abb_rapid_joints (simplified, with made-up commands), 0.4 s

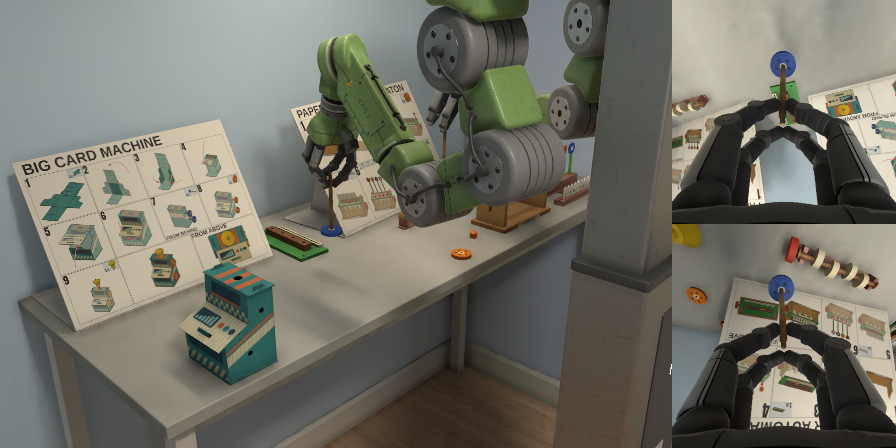R joints 27 14 49 64 78 -149 -67, 581 -381 1008, 32 14 -94, -33 94 2, 3, tips 18 -10 146, 18 9 147, -18 6 146, -18 -6 146. L joints -11 -32 81 82 60 -145 -40, 475 109 1010, 33 -11 -94, 34 94 1, 3, tips 19 7 147, 18 -12 147, -18 -7 146, -18 5 146. Torso joints 711. Base. Camera -484 999 1426, 67 -64 -37, -70 -72 -3
T_ROB_R: MoveAbsJ [27.4,13.9,49.2,64.1,77.6,-148.6,-67.4], v10, fine, tool0;
T_ROB_R: g_MoveTo 2.8;
T_ROB_R: Set_thumb [18.4,-10.0,146.3];
T_ROB_R: Set_index [18.4,8.8,146.8];
T_ROB_R: Set_middle [-18.4,5.8,145.6];
T_ROB_R: Set_ring [-18.4,-6.0,145.7];
T_ROB_L: MoveAbsJ [-11.0,-31.5,81.0,81.8,60.1,-144.6,-40.2], v10, fine, tool0;
T_ROB_L: g_MoveTo 3.0;
T_ROB_L: Set_thumb [18.6,7.5,147.2];
T_ROB_L: Set_index [18.4,-11.5,147.0];
T_ROB_L: Set_middle [-18.4,-6.6,145.9];
T_ROB_L: Set_ring [-18.4,5.0,146.2];
Set_torso [711.0];
Set_base [0.0,0.0,0.0];

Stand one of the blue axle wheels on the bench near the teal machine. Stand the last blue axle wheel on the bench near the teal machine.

T_ROB_R: MoveAbsJ [27.2,12.6,50.7,64.5,78.3,-149.5,-66.4], v100, fine, tool0;
T_ROB_R: g_MoveTo 0.0;
T_ROB_R: Set_thumb [18.4,-2.9,143.1];
T_ROB_R: Set_index [18.4,-2.3,142.0];
T_ROB_R: Set_middle [-18.4,-2.0,142.0];
T_ROB_R: Set_ring [-18.4,1.9,142.0];
T_ROB_L: MoveAbsJ [-10.2,-32.5,81.4,82.6,61.0,-144.6,-40.5], v100, fine, tool0;
T_ROB_L: g_MoveTo 0.0;
T_ROB_L: Set_thumb [18.5,0.0,143.0];
T_ROB_L: Set_index [18.4,-0.2,142.2];
T_ROB_L: Set_middle [-18.4,1.2,141.8];
T_ROB_L: Set_ring [-18.4,-3.9,141.9];
Set_base [-25.0,29.2,0.0];
